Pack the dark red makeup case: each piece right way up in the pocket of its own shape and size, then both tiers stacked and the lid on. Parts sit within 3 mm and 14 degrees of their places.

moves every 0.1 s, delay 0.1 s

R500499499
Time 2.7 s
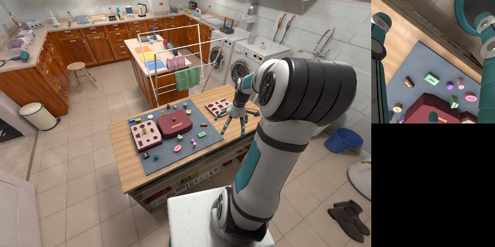C549 R563650379500600500402500481158t500410647i585472647m553573647r447573647l415472647e544533295

R497502499t500504500i496501500m498497500r502497500l504501500
R493506499500502500500t500507500i493502500m496494500r504494500l507502500
R481516498500504500500t500510500i491503500m494492500r506492500l509503500
R466528498500507500500t500510500i491503500m494492500r506492500l509503500
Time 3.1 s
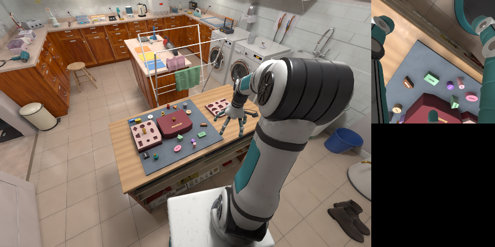C549 R559654379500600500401500484149t500417647i578474647m549567647r451567647l422474647e543534296

R460538498501508500500t500509500i490503500m494492500r506492500l510503500
R463542499501508500500t500506500i490504500m494491500r506491500l510504500
R475542498500506501500t500505500i490504500m494491500r506491500l510504500
R488540498t500505500i490504500m494491500r506491500l510504500
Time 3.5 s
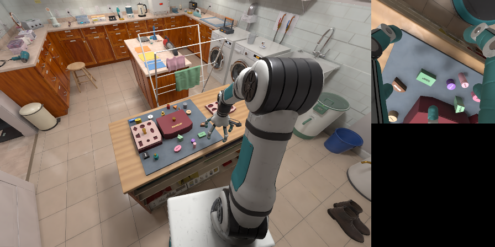C549 R544671379500600500400500495125t500427647i566479647m541556647r459556647l434479647e540538306

R497531498t500506500i490503500m494491500r507491500l510503500
R501518499t500507500i489503500m493491500r507491500l511503500
R501507499501500500500t500508500i489503500m493491500r507491500l511503500
R501502499t500509500i489503500m493491500r507491500l511503500
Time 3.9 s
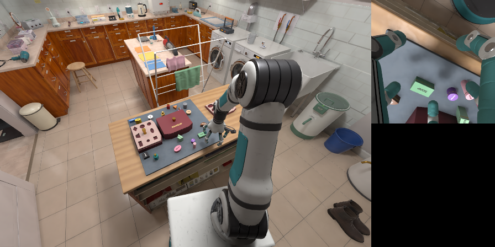C549 R543681378500600500400500496102t500436647i554482647m533546647r467546647l446482647e540541311

Rt500509500i489504500m493491500r507491500l511504500
Rt500509500i489504500m493491500r507491500l511504500
Rt500509500i489504500m493490500r507490500l511504500
Rt500510500i489504500m493490500r507490500l511504500
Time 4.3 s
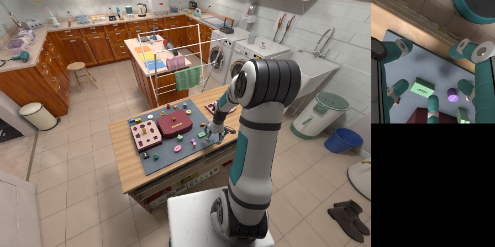C549 R543681378500600500400500496077t500447647i541487647m525535647r475535647l459487647e540541312

Rt500510500i489504500m493490500r507490500l511504500
R501498498t500511499i494502499m496495499r503495499l506502499
Rt500511499i494501499m497496499r503496499l506501499
Rt500511500
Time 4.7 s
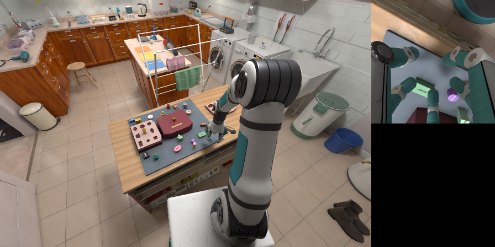C549 R543681378500600500400500496054t500460646i531490646m519526646r481526646l468490646e540541311

Rt500501500
Rt500508497i486505495m491487495r509488495l514505495
Rt500502500i500501500m500499500r500499500l500501500 B501499501
Rt500503501 B506494506
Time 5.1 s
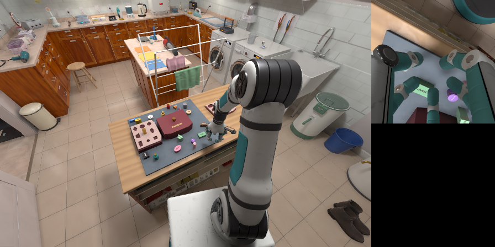C549 R543681378500600500400500496037t500468645i523493644m514519644r486520644l477493644e540541311

Rt500500501i505498502m503504502r497504502l495498502 B514485516
Rt500509497i488504495m492490495r508490495l512504495 B524475526
Rt500502500i501499501m501502501r499502501l499499501 B532466534
B538460540
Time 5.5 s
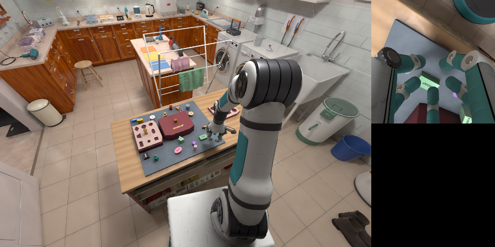C549 R543680379500600500400500496036t500472645i523492645m515520645r486520645l477492645e539541310

Rm505507503 B542457545
Ri504499501r498503501l496499501 B544456547
Rt500499500 B542458545
B538462541
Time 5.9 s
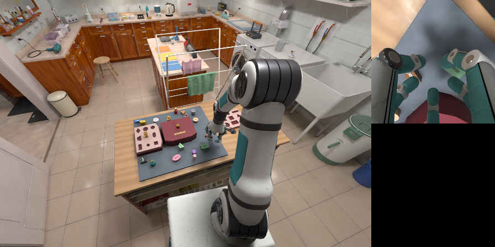C549 R543681378500600500400500496045t500470646i529491647m518525647r482525647l471491647e538541308

B532468534
B524475526
B514485516
hold
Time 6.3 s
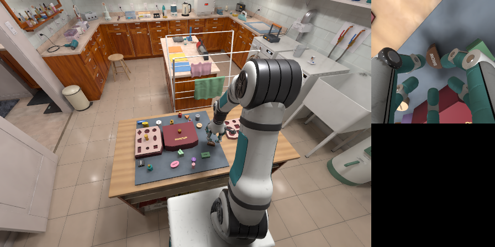C549 R542681377500600500400500496045t500469646i529491647m518525647r482525647l471491647e539541309

hold
hold
hold
hold
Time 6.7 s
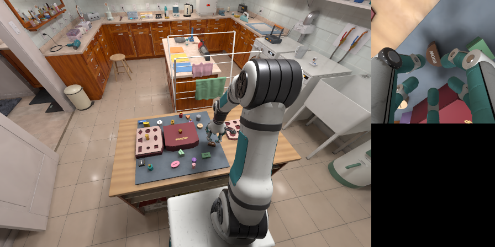C549 R543680378500600500400500496045t500469646i529491647m518525647r482525647l471491647e540541312

hold
hold
hold
R499502499
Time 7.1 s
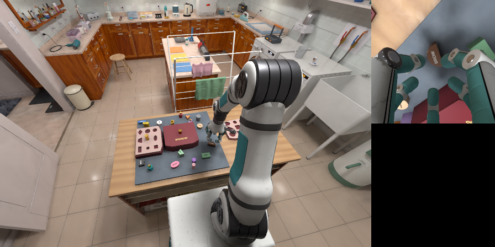C549 R543681378500600500400500496045t500469646i529491647m518525647r482525647l471491647e540541311

R499508500
R499518500
R500528500
R501533499
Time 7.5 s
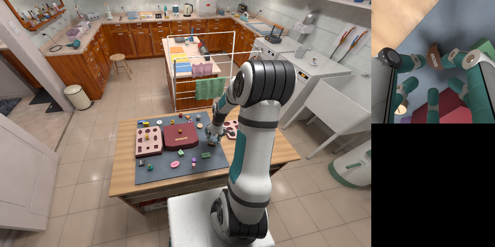C549 R542688379500600500400500496045t500469646i529491647m518525647r482525647l471491647e540545317

R501531499
R501522498
R500511498t500501500i498500500m499498500r501498500l502500500
R500503499t500505500i495502500m497496500r503496500l505502500
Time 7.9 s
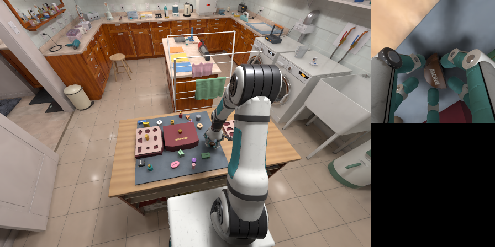C549 R542698378500600500400500496045t500469646i529491647m518525647r482524647l471491647e540550323

Rt500508500i492503500m495493500r505493500l508503500
Rt500510500i490503500m493491500r506491500l510503500
Rt500504500i491503500r502497500l511503500
R501500499t500505497i492502495m495493495r506493495l506502496
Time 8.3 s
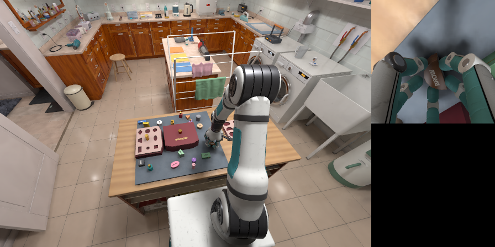C549 R542698378500600500400500496035t500475648i524493648m515520649r484520649l481494647e540550324

Rt500511493i484504489m490487489r512486489l511504491
Rt500516490i478505485m486483485r516481485l516505487
Ri480504488m486486488r516483487l515505490
Rt500515492i481500490m485490491l514504492
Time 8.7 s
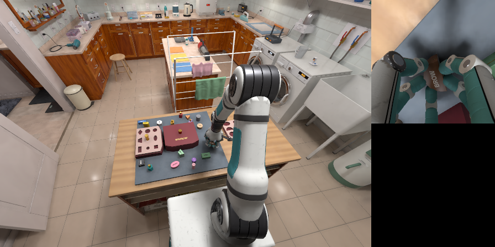C549 R542699378500600500400500496029t500477645i522497645m515514644r483516645l483495644e540550324

Rt500514493r518488489
Ri480498490m484492491r519488489
hold
R501498500i480496490m484492492r519488489l513503493
R503494502
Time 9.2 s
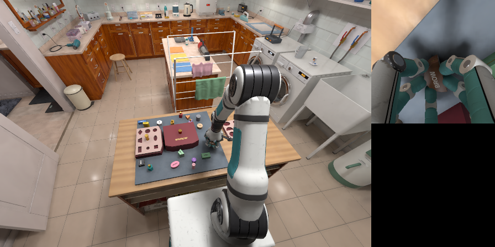C549 R543698379500600500400500496029t500477645i522497645m515515644r484516645l483495644e540550324

R508488506500498500500i479495490m483493492r520489489l513502493
R519477516500493500500
R530469527500488500500i479494490m482493491r521489488
R539474534500484500500
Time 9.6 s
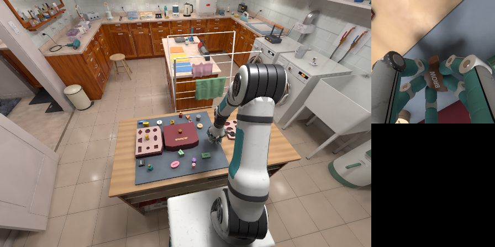C549 R552688388500600500401500483029t500477645i522496645m515515645r484517645l483495644e543548321

R543484539500482500500i478493489m481494491r522490488l513501493
R545493541500480500500
R545498540500480500500i478493489m479494490
R541499535500482499500
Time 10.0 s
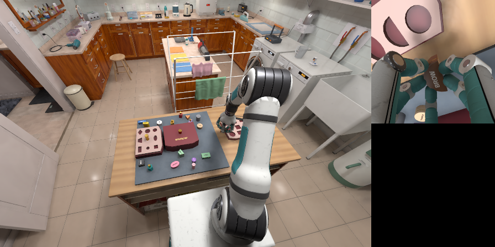C549 R569686403499600499409499458029t500476645i522496645m515515645r484517645l483494644e552556328

R534499530501484499500i478492489m478495490r523491487
R522499520501489500500
R512499510501494500500r524491487l512501494
Rt500512494i481493491m481497492r522493490l509499496
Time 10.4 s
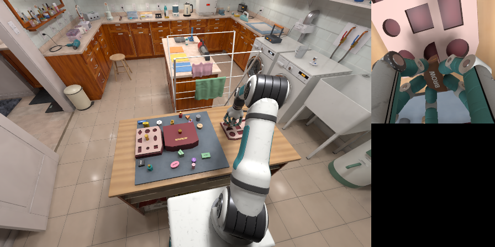C549 R579686412499600500418499443029t500476645i522496645m515515645r484517645l483494644e557563333

Rt500510495i485493494m484499495r518495493l506498498
R499499499
hold
Rr519494492
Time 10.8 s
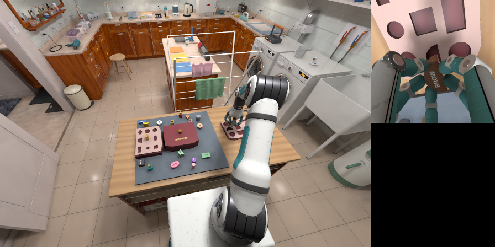C549 R580686412500600500418500443030t500476645i522496645m515515645r484517646l483493644e557563333

hold
hold
R499499499
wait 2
Rt500511495m483498494l505500498
hold
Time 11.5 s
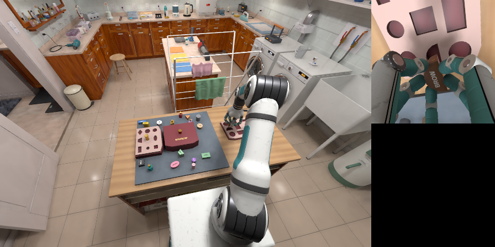C549 R579686412500600500418500443030t500476645i522496645m515515645r484517646l483493644e557563333

R500501499499501500500
R500504499499503501500
R499511499499504502500
R500519499500503501500
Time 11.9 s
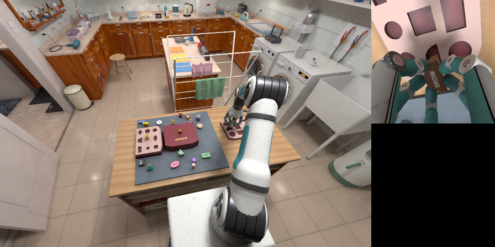C549 R579688412498600499416498446030t500476646i522496645m515515645r484517646l483493645e557565334

R500521499
R500514499
R500507499t500511494l505501497
hold
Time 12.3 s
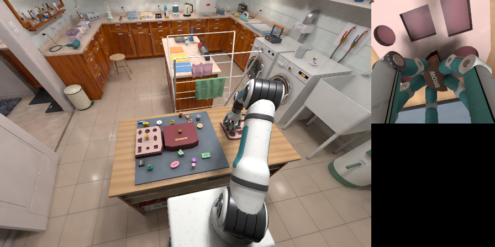C549 R579696412498600499415498447030t500476645i522496645m515515645r484517646l483493644e558568337

hold
hold
hold
R499501500500501498500
R499503500
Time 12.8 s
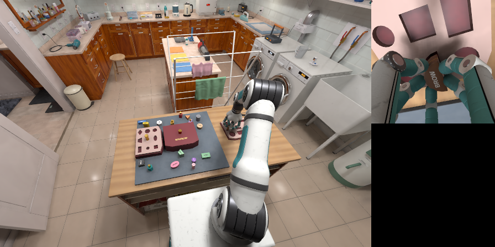C549 R579696412499600499415498447030t500476645i522496645m515515645r484517646l483493644e558569337

R500502499500500499500
R501502499
R500502499
R500503499
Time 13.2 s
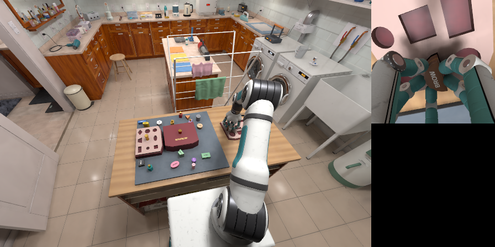C549 R579697413500600499415500448030t500476645i522496645m515515645r484517646l483493644e558569337

R500503499l505502498
R500504499
R500503499
R500502499
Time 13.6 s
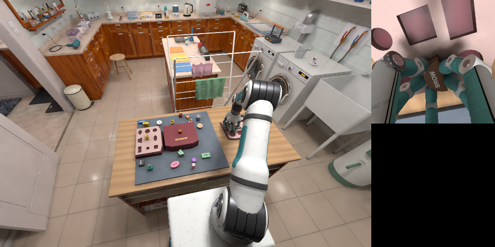C549 R579699413500600499415500448030t500476645i522496645m515515645r484517646l483494644e558571338

hold
hold
Rt500509495i488499495m490495495r512491493l504501498
Rt500503498i496498498m495499498r505498498l501500499
Rt500499500i500499500m500501500r500501500l499500500
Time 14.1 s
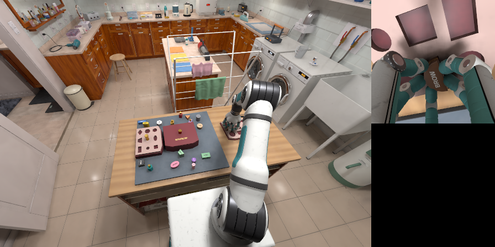C549 R579699413500600499415500448030t500476645i522496645m516515645r483517646l483494644e558571338

Ri500499500m500501500r500501500
Rt500499500i500499500m500501500r500501500l499500500
Ri500499500m500501500r500502500l499500500
Rt500497500i502498500m501503500r499504500l497499500
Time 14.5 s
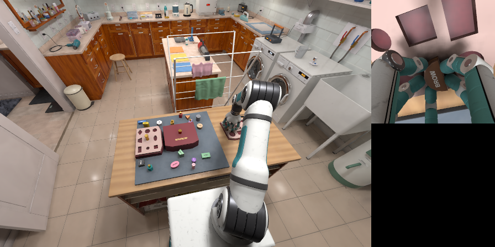C549 R579699413500600499415500448034t500474646i524496646m518516645r482518646l481493644e558571338

Rt500494500i506496500m502507500r498507500l492498501
Rt500494501i506495501m502510501r498508501l491497502
Rt500497501m501507501l492498502
Rm500503501r500503501
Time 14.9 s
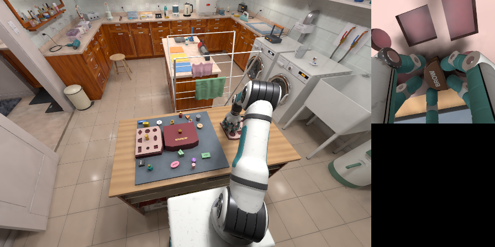C549 R579699413500600499415500448046t500469646i529492646m519524646r481524646l474491646e558571338

R500495499r500502501l497499501
R500490499l497499500
R500487499
R500488499r500499500l499500500
